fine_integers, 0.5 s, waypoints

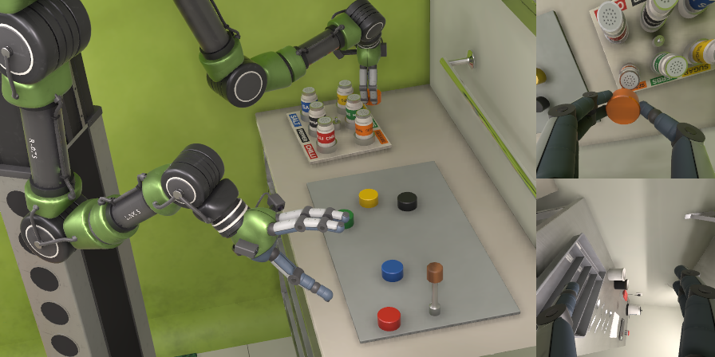R 531 -257 405, 98 -6 -20, 20 -2 98, 126, tips 0 -75 146, 12 74 147, -12 74 147. L 380 657 152, 1 -4 -100, -13 99 -4, 34, tips 0 24 143, 12 -25 146, -12 -28 146. Base. Camera 836 -1209 1246, -31 76 -57, 95 31 -10
53148,-25689,40470,13958,13034,10639,12610,0,-7486,14558,1151,7367,14672,-1151,7367,14672,38026,65714,15174,-1980,31279,-652,3380,0,2420,14319,1151,-2530,14553,-1151,-2810,14610,0,0,0

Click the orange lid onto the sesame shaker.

53146,-25742,40457,13949,13025,10646,12610,0,-7483,14560,1151,7360,14675,-1151,7360,14675,37379,66030,14589,-2174,31347,-566,1912,0,-1647,11935,1151,933,13053,-1151,997,12912,14,14,-2
